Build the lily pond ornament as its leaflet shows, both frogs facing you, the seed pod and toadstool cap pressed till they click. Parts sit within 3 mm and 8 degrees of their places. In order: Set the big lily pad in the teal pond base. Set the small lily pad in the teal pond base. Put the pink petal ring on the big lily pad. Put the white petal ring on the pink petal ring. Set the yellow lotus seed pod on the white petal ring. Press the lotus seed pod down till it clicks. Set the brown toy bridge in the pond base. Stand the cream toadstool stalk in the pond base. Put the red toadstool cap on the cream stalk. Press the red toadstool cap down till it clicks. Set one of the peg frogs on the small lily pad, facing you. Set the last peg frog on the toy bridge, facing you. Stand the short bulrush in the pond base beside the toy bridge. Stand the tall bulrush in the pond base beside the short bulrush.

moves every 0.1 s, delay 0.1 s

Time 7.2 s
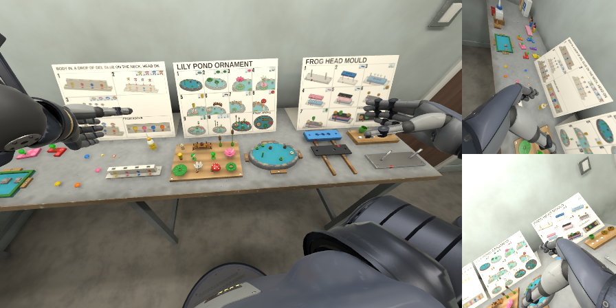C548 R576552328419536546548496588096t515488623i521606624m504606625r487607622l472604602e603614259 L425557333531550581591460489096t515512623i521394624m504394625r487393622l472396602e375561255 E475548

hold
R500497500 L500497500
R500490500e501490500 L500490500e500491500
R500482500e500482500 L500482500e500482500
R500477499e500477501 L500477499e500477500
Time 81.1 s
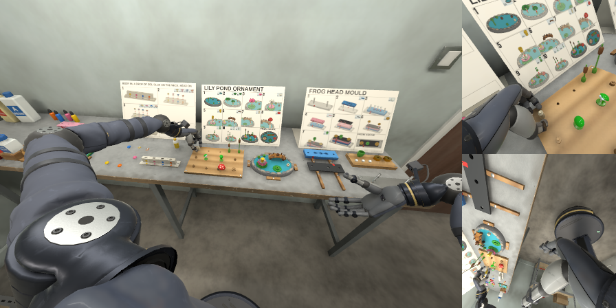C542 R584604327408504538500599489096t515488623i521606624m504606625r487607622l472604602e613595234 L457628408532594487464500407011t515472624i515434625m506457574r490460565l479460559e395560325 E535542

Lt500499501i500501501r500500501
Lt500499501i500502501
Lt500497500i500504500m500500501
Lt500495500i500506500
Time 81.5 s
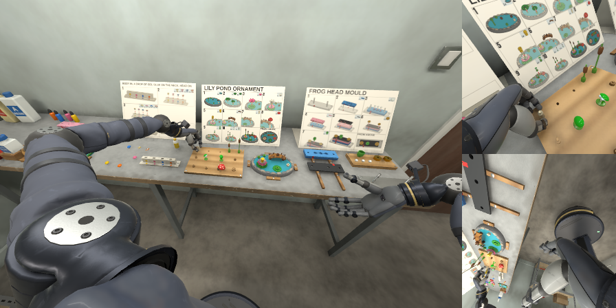C542 R584604327408504538500599489096t515488623i521606624m504606625r487607622l472604602e613595234 L457628408532594487464500407007t515469624i516437626m506456574r490460566l478461559e395560325 E535542

Li500505500
Lt500496500i501505500
Lt500499499i500503499
Lt500495498i501506498m500500499r500500499l501499499
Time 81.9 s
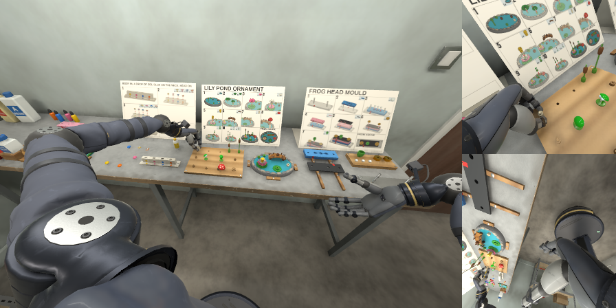C542 R584604327408504538500599489096t515488623i521606624m504606625r487607622l472604602e613595234 L457628408532594487464500407002t515466625i516441626m506456574r490460566l478461559e395560325 E535542

Lt501491497i502510496m500500497r500500497l501499498
Lt501488496i502511496l501500497
L500499499m500500497r500500497l501500497
L500493499m500500497r500500497
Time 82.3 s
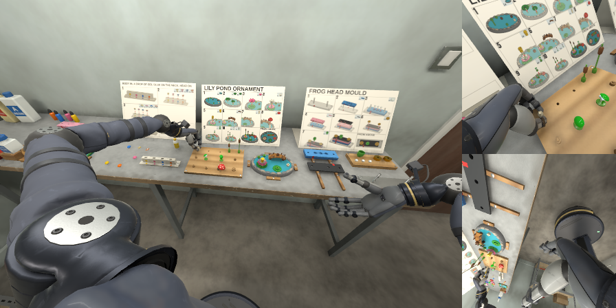C542 R584604327408504538500599489096t515488623i521606624m504606625r487607622l472604602e613595234 L457628408532594487464500407001t515465624i516443625m506456572r490460563l479461557e395560325 E535542

L501485499m500500497r500500497l500500498
L508476496m500500497r500500497l500500498
L517470491
L530472486t502490497m500500497r500499497l500499498
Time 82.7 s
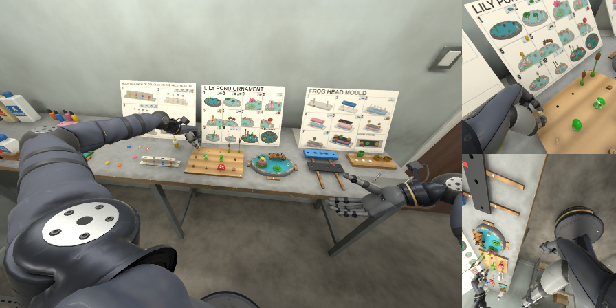C542 R584604327408504538500599489096t515488623i521606624m504606625r487607622l472604602e613595234 L459621407532594487464500407000t515465624i516443625m506456568r490460560l479461554e394558323 E535542

L541479482
L548485480m500500497l500499498
L550489480m500500497r499499499
L551492481
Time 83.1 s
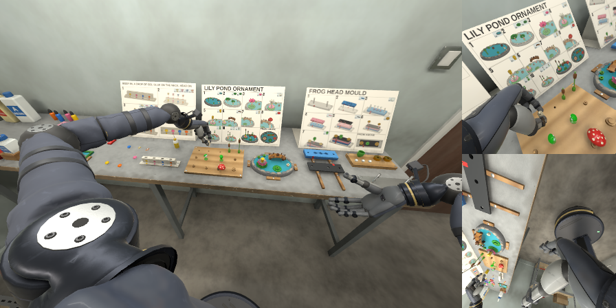C542 R584604327408504538500599489096t515488623i521606624m504606625r487607622l472604602e613595234 L477612399532594488464500407001t515465624i516443625m506456565r490459557l479460552e397558326 E535542

L551495482
L551497483m500499499r500499499l500499499
L552497484e526507520
L552498485e530505521
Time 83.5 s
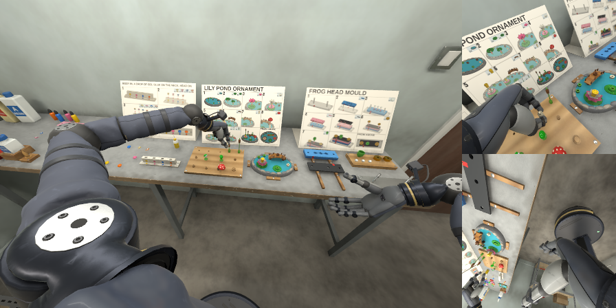C542 R584604327408504538500599489096t515488623i521606624m504606625r487607622l472604602e613595234 L499610391532594487464500407001t516465624i516443625m507455563r490458556l478459551e407562334 E535542

L553499486
L553500486
L553501488
L553501489
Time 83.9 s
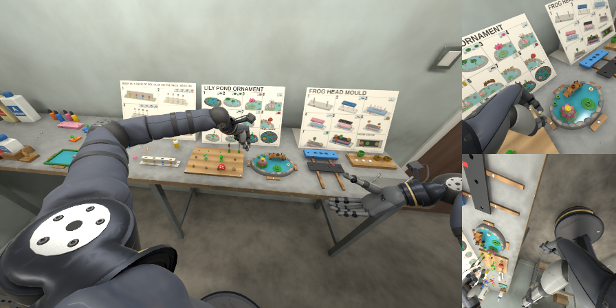C542 R584604327408504538500599489096t515488623i521606624m504606625r487607622l472604602e613595234 L522610386532594487464499407001t516465624i516443625m507455562r490458556l478458551e423566343 E535542

L553502490501500500500e546505515
L553504491
L552506492
L549509493
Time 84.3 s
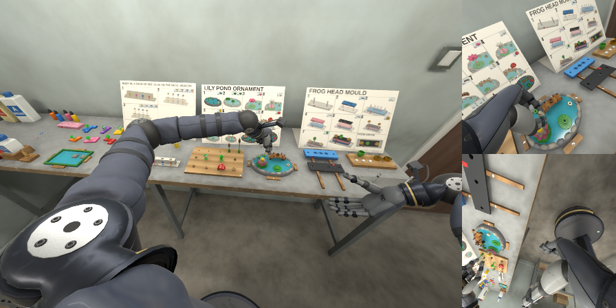C542 R584604327408504538500599489096t515488623i521606624m504606625r487607622l472604602e613595234 L545611382532594488464500407001t516465624i516443625m507455562r490458556l478458551e443568349 E535542

L544512495
L532515498
L519516499
L507514500
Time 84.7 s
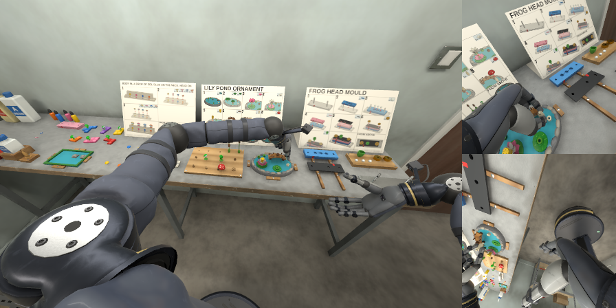C542 R584604327408504538500599489096t515488623i521606624m504606625r487607622l472604602e613595234 L561617380532594488464500407001t516465624i516443625m507455562r490458556l478458551e457572349 E535542

L501510500
L499505500
hold
L500500500
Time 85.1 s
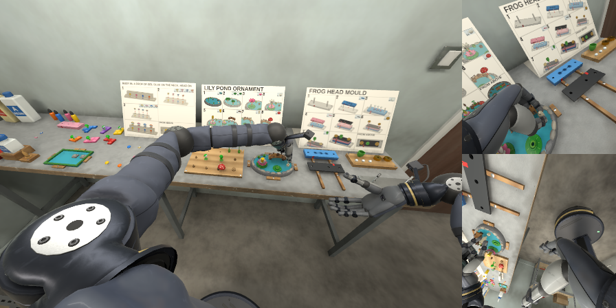C542 R584604327408504538500599489096t515488623i521606624m504606625r487607622l472604602e613595234 L563621380532594488464500407001t516465624i516443625m507455562r490458556l478458551e458574348 E535542

hold
hold
L501500500
L501501500
L501502500500500501500
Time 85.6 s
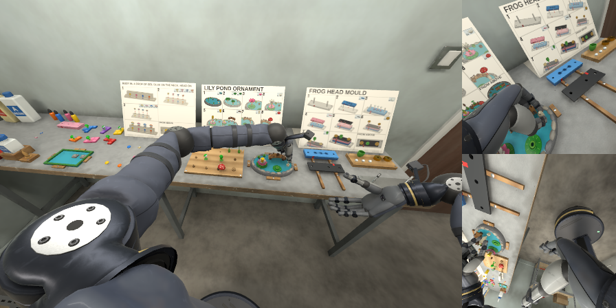C542 R584604327408504538500599489096t515488623i521606624m504606625r487607622l472604602e613595234 L563621380532594488464500407001t516465624i516443625m507455562r490458556l478458551e458574348 E535542

L501502500
L501503499
L500505499e500499500
L500508499
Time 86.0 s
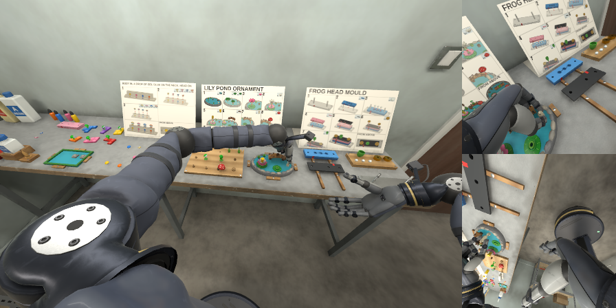C542 R584604327408504538500599489096t515488623i521606624m504606625r487607622l472604602e613595234 L563623380531594488464500407001t516465624i516443625m507455562r490458556l478458551e459574348 E535542

L500507500
L500506500
hold
hold
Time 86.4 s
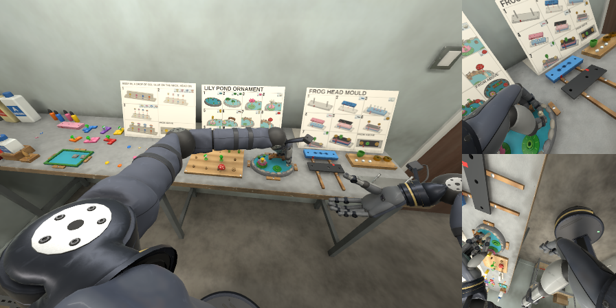C542 R584605327408504538500599489096t515488623i521606624m504606625r487607622l472604602e613595234 L563625380531594488464500407001t516465624i516443625m507455562r490458556l478458551e459575348 E535542

hold
hold
hold
hold
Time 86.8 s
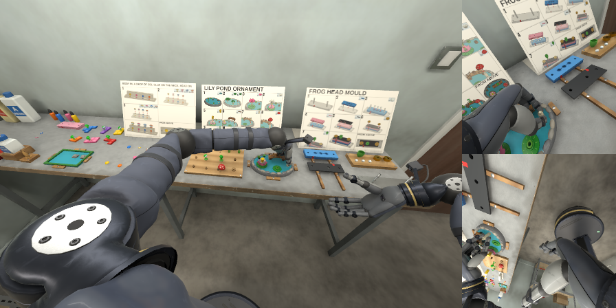C542 R584604327408504538500599489096t515488623i521606624m504606625r487607622l472604602e613595234 L563625380531594488464500407001t516465624i516443625m507455562r490458556l478458551e459575348 E535542

L500501500
hold
hold
Lt501492498i501507498r500499500
Lt500497499i500502499
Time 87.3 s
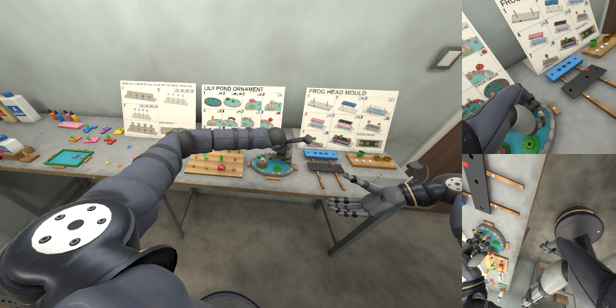C542 R584604327408504538500599489096t515488623i521606624m504606625r487607622l472604602e613595234 L563625380531594488464500407001t516465624i516443625m507455562r490458556l478458551e459575348 E535542

Lt500501500i500499500r500501500
Lt500502500i500498500r500501500
Lt500503500i500497500
Lt500504500i499496500
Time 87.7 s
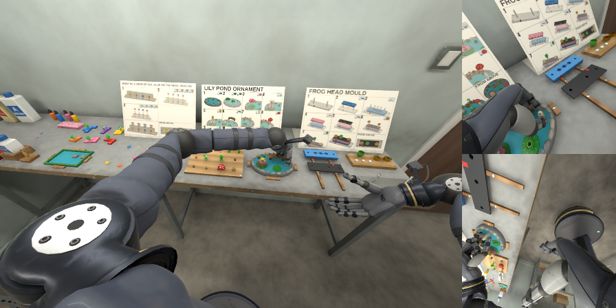C542 R584604327408504538500599489096t515488623i521606624m504606625r487607622l472604602e613595234 L563625380531594488464500407005t516467624i516440625m507455562r490458556l478458551e459575348 E535542

Lt500512500i499488500m500501505r500500503l501502502
Lt499515500i499484500m500501504r500501503l501502505
Lm500501507r500501507l500501504
Li500493500m500501507l500501503
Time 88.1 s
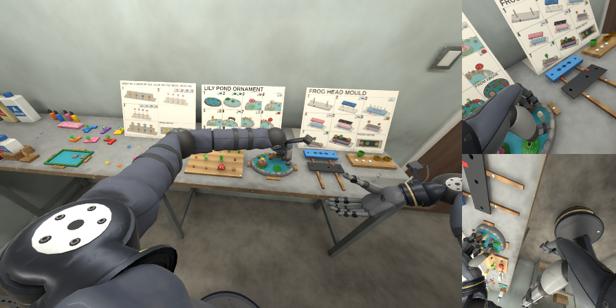C542 R584604327408504538500599489096t515488623i521606624m504606625r487607622l472604602e613595234 L563625380531594488464500407023t515480624i515427625m507456566r490459559l479460554e459575348 E535542

Lt500503500m500500506r500500504l500500503
Lm500500504r500500502l500500503
Lr500500502l500500503
hold
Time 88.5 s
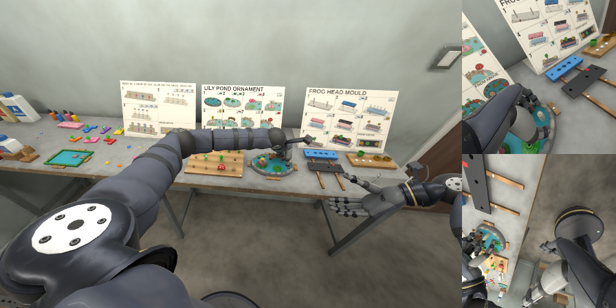C542 R584604327408504538500599489096t515488623i521606624m504606625r487607622l472604602e613595234 L563625380531594488464500407029t515484624i515423625m507457574r490459565l478461559e459575348 E535542

L500499499r500500501
L500494499
L498488500
L490482500500498500500
L479480499500495500500
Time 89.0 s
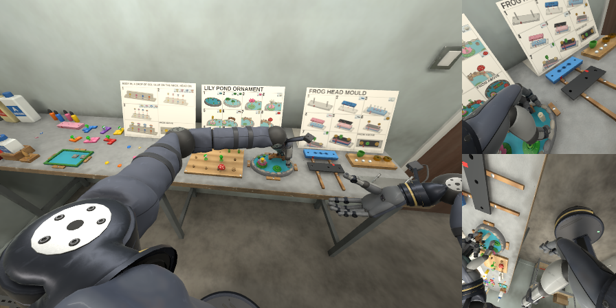C542 R584605327408504538500599489096t515488623i521606624m504606625r487607622l472604602e613595234 L562622380531594488464500407030t515484624i515423625m507457574r490459566l478461559e457573349 E535542

L465484499500490500500
L453491498500486500500e461494499
L448496497500484500500e458493497
L447497497500484499500
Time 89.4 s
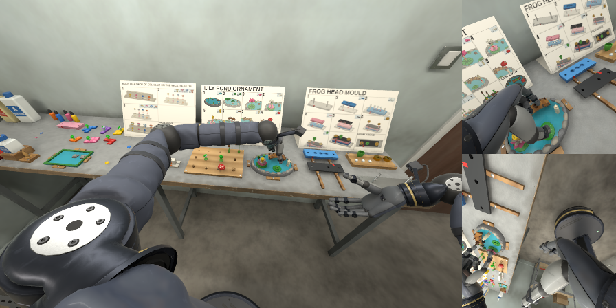C542 R584604327408504538500599489096t515488623i521606624m504606625r487607622l472604602e613595234 L546616379533594494480500402030t515484624i515423625m507457574r490459566l478461559e442571348 E535542

L448499497499484499500
L448500497499484500500
L447501497500484500500
L447502497500484500500
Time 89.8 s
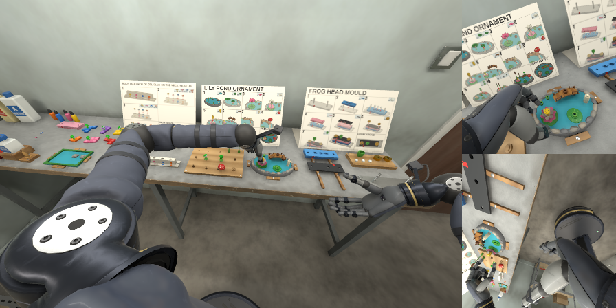C542 R584604327408504538500599489096t515488623i521606624m504606625r487607622l472604602e613595234 L524615378535594502504500400030t515484624i515423625m507457574r490459566l478461559e425569343 E535542

L447503497500484500500
L448504497500484500500
L452506497500485500500
L457508497499487500500
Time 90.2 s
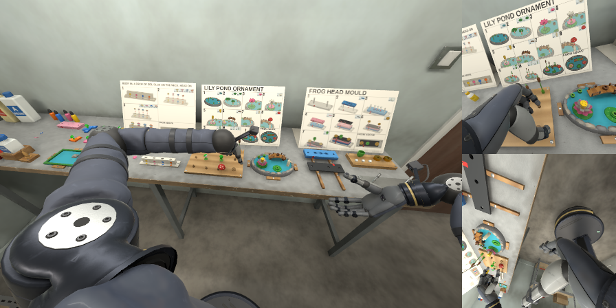C542 R584604327408504538500599489096t515488623i521606624m504606625r487607622l472604602e613595234 L501616377534593511528501404030t515484624i515423625m507457574r490459566l478461559e410567336 E535542

L469510498499491500500
L480512499
L490512499
L496509499
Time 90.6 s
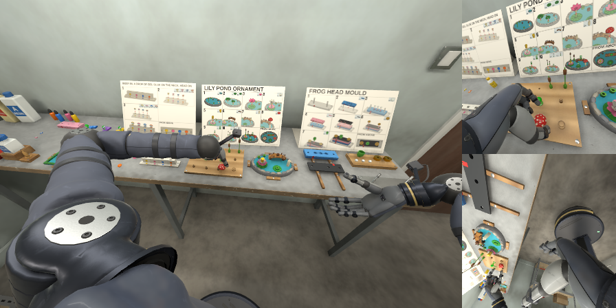C542 R584604327408504538500599489096t515488623i521606624m504606625r487607622l472604602e613595234 L489621377533593514538500408030t515484624i515423625m507457574r490459566l478461559e404565332 E535542

L499505499
hold
L501500500
hold
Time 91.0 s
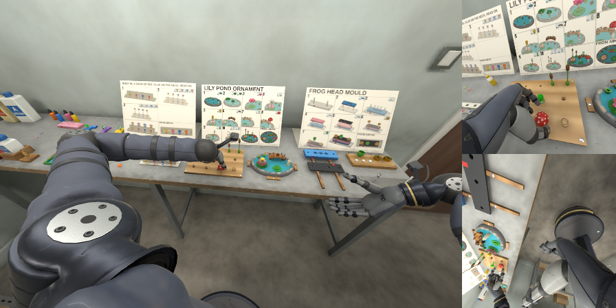C542 R584604327408504538500599489096t515488623i521606624m504606625r487607622l472604602e613595234 L488623376533593514538500407030t515484624i515423625m507457574r490459566l478461559e403566331 E535542

hold
hold
L499507499
L497514499499499500500e499500500
L497516499498499499500e500500500
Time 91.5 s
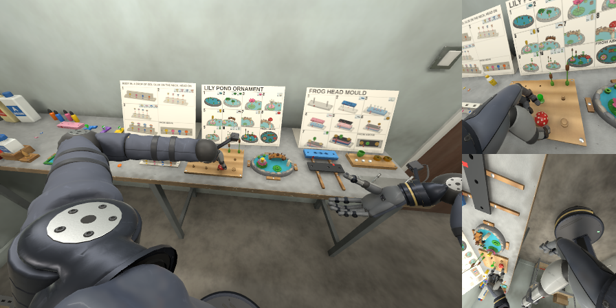C542 R584604327408504538500599489096t515488623i521606624m504606625r487607622l472604602e613595234 L488625376533593513538500407030t515484624i515423625m507457574r490459566l478461559e404566332 E535542

L497513500498500499500
L498508500
hold
hold
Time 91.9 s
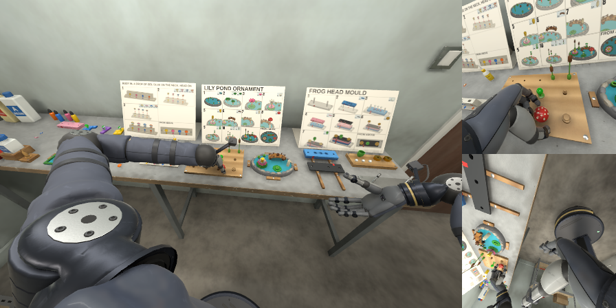C542 R584604327408504538500599489096t515488623i521606624m504606625r487607622l472604602e613595234 L487629376534593511538497408030t515484624i515423625m507457574r490459566l478461559e403566331 E535542

Lt500496500i500504500
Lt500495500i500505500
Li500505500
Lt500496500i500505500
Lt500497500i500505500
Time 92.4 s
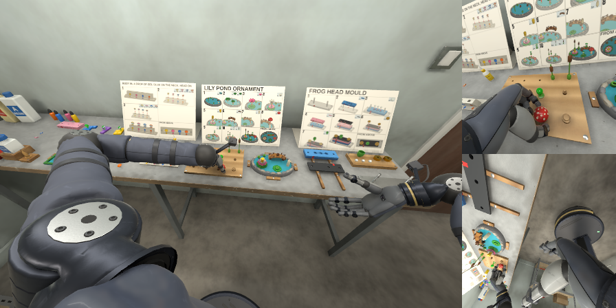C542 R584604327408504538500599489096t515488623i521606624m504606625r487607622l472604602e613595234 L487629376534593511538497408023t515480624i515428625m507457574r490459566l478461559e403566331 E535542

Lt500497500i500505500
Lt500500501i500501500
Lt500497500i500504499m500500499
L500499500t501493499i501507499m500500497r500500497l501499498
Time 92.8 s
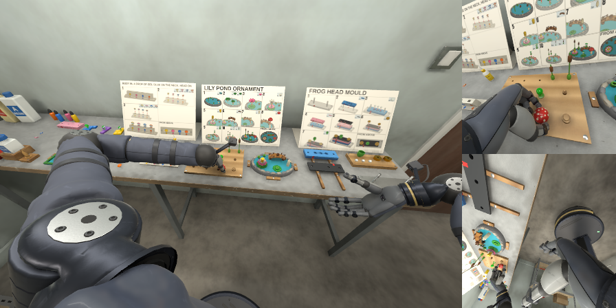C542 R584604327408504538500599489096t515488623i521606624m504606625r487607622l472604602e613595234 L487629376534593511538497408020t515479625i515430626m507457574r490459566l478461559e403566331 E535542

L502493500
L506486499t501491498i501508498m500500497r500500497l501499497
L517481497501500498500m500500497r500500497
L529480494502500496500m500500497l500500498
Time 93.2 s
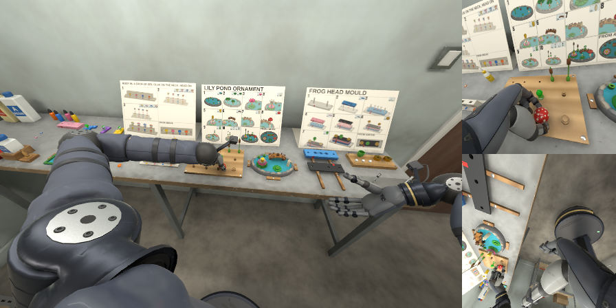C542 R584604327408504538500599489096t515488623i521606624m504606625r487607622l472604602e613595234 L489625376534593512538497408018t515477624i515432625m507457571r490459562l479460556e405566333 E535542

L539483493503499495500t500492499m500500497r500500497l500500498
L545487493503499494500e534511519
L548492495503499494500m500500497r500499498l500499498e539512519
L549494497503500494500e541513517
